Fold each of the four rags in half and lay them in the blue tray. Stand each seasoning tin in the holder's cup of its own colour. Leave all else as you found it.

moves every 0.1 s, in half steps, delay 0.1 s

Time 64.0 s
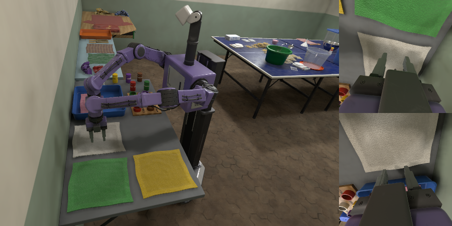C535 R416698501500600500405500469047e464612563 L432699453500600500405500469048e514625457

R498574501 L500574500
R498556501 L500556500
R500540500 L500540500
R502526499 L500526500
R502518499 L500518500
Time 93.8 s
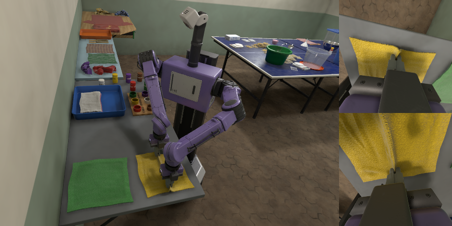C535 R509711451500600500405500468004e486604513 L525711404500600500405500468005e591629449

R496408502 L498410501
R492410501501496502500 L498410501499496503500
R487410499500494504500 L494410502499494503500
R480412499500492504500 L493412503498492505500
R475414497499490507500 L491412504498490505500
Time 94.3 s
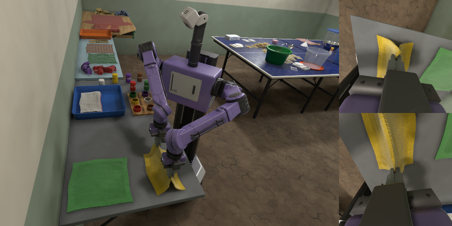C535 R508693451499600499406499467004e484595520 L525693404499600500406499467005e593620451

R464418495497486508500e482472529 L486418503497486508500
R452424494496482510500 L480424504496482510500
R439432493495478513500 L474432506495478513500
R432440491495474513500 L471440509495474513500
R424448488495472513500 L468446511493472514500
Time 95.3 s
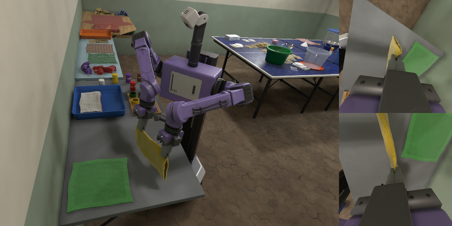C535 R485667447486599489421483441004e474587530 L515667407486598489421483441005e595609455

R416478480489466511500 L458478519489466511500
R417480477489466511500e447512519 L458480519489466511500
R419484477489466511500 L456484520489466511500
R419486477489466511500 L454484521489466509500
R419488477489466509500 L453488523489466509500e467480520
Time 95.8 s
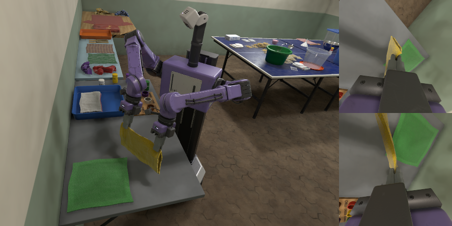C535 R468662442483596479439473426004e464589534 L506662411483596479439473426005e592606457

R420490474489466509500 L453490523489466509500
R420492474488466507500 L451492524486466508500
R424494473488468507500 L451494524488466507500
R432494476487470505500 L454496521487470505500
R443496478489474505500 L462498518489474505500
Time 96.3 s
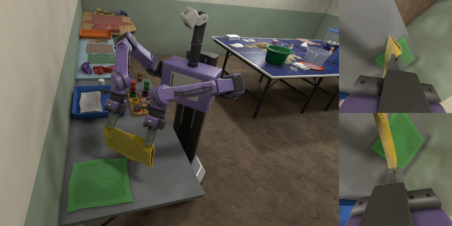C535 R451660437484593467460464416004e454594537 L496660415484593467460463416005e584603461

R457498485491480504500 L471498514493480503500
R471500488493486503500 L480498510495486504500
R484500493 L490498506
L497500503498496501500
hold
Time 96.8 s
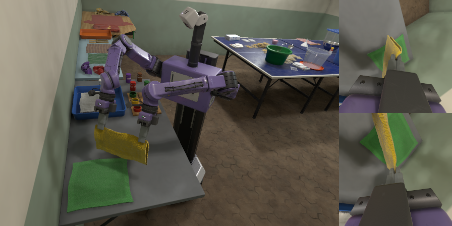C535 R443660433488591460472458414004e448598538 L490660418487591460472458414004e578602464

hold
hold
hold
hold
R500498500501498502500
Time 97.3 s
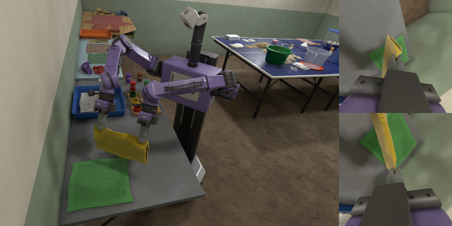C535 R442660433488591459472458414004e448598539 L490660418487591460472458414004e577602464

hold
hold
hold
B500500499
B500500493
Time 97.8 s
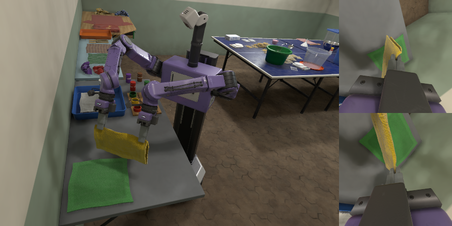C535 R442660433487591460473458413004e448598538 L490660418487591460472458414004e577602464

B500500483
B500500472
R497500503 L495498504 B500500462
R495500504 B500500453
B500500445
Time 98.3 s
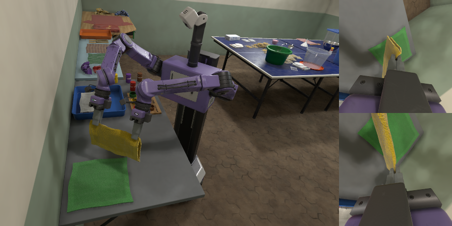C535 R433660442484591461467458416004e447598546 L480660423484591461466458416005e570602463

R499498503498502501500 L498500501 B500500438
R499498503 B500500432
B500500426
L499498503 B500500422
R499500503 B500500419
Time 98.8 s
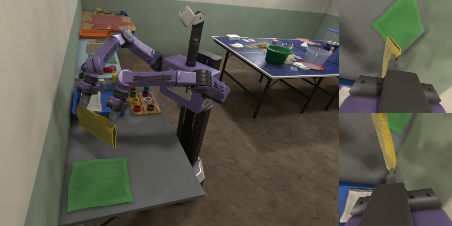C535 R408660474475590465448457426004e446598573 L449660445476591465448458426005e546602462

B500500417
L501498502500502500500 B500500416
R503500501499502498500 B500500417
B500500420
L502500499 B500500424
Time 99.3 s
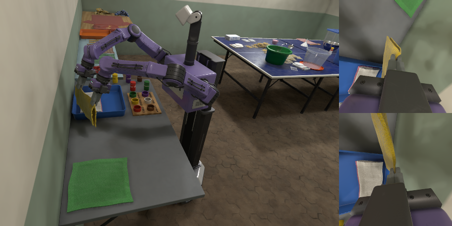C535 R388660523466590474428457445004e454598606 L418660483467591474428458445005e516602470

B500500429
B500500434
R501498497 L501500497 B500500441
B500500449
B500500458
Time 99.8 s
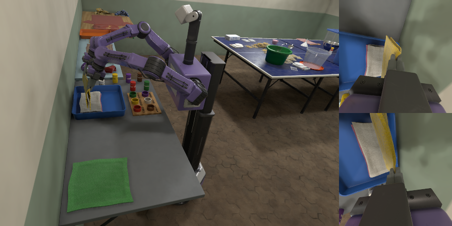C535 R384660567461591483416457465004e468598630 L403660521461591484416458465005e494602484

L500500496 B500500467
R500500496502500499500 B500500477
B500500487
L502500495
R498498496
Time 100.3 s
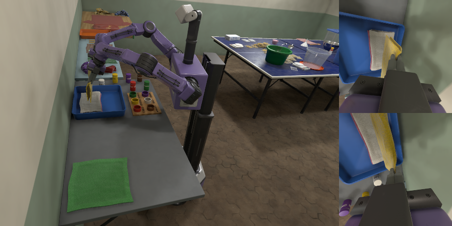C535 R385660585460591488413458474004e475598639 L399660538459591488413458474005e485602491

R499498498
hold
hold
hold
hold
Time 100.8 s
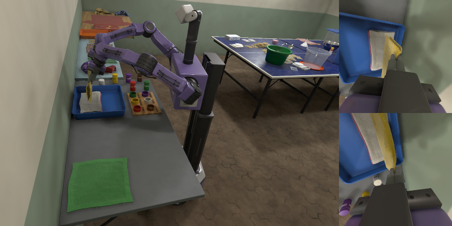C535 R385660585460591488413458474004e475598639 L399660537459591488413458474005e486602490

hold
hold
hold
hold
hold
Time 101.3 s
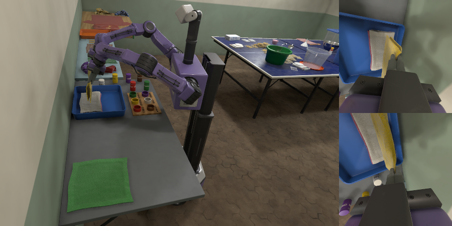C535 R385660585460591488413458474004e475598639 L399660537459591488413458474005e486602490

hold
R492500497 L492500497
R484502493499500503500 L484500493499500503500
R471504486498500505500 L471502488498500505500
R461506484497500510500 L461506484497500508500
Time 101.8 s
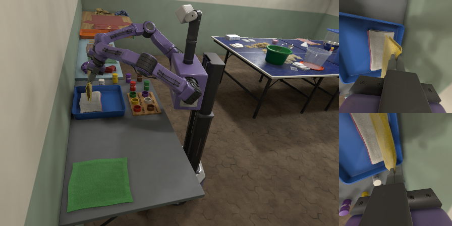C535 R384660585460591488413458474004e475598638 L398660537459591488413458474005e485602491

R456510481497500510500 L456510481497500510500
R454514482496500510500 L456514481497498510500
R454520482497500510500 L458520482497498508500
R456524483497500508500 L459524484497500508500
R462530485 L464530486
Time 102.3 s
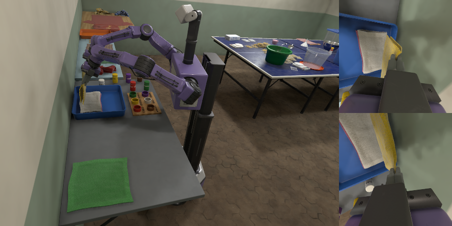C535 R376662581454588486416452474004e471603633 L390662533455588486416453474005e483606492

R468536489 L468536489
R473540492499500503500 L475540491499500503500
R480544493 L480544493
R486548497 L488548496
R493548499 L492548497
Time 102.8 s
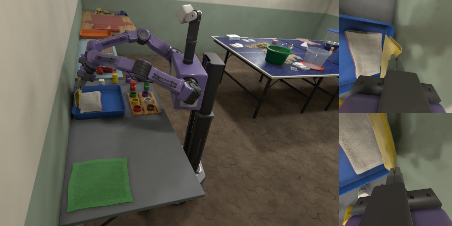C535 R369670579453587485417451474004e467609628 L384670531453587485417450475005e480612494

R500548500499500503500 L500550500499500503500
R507548501498500505500 L507548501500500504500
R515546505499500507500 L515546505499500507500
R520542507497502508500e506492521 L521544504499500507500
R527540508499502507500 L527540508497502508500
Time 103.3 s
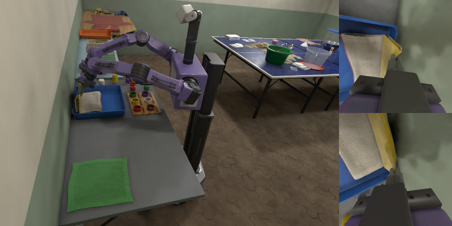C535 R369680579451586485418449475004e466611629 L383680531451586485418449475005e478616493

R530538509499500507500 L530538509
R534534510499500507500 L534534510498500505500
R535532512499500507500 L536532509499500507500
R537532511496500506500 L536532509499500507500
R537532511497500508500 L536532509497500508500
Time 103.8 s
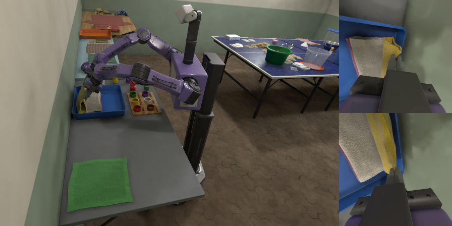C535 R375688581447583484421444476004e468608632 L389688533447583484420445476005e479615491

R534532510497500508500 L534532510497500508500
R534534510497500510500 L534532510497500510500
R533534508497500510500e516464455 L534534510497500510500
R532532511498500512500e520460427 L534534510496500510500
R532530511497500510500e521466424 L534532510497500510500
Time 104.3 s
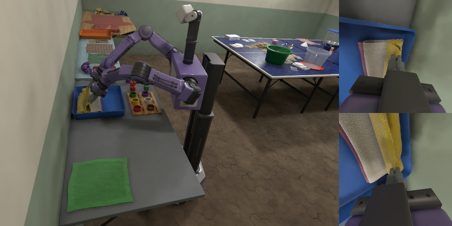C535 R382695583442579482424439477004e471601629 L396695535442580482424440477005e480613490

R535532512 L532530511497500508500
R537530511 L534528510
R538530513 L535528512
R535526512 L535526512
R532522509 L532522511
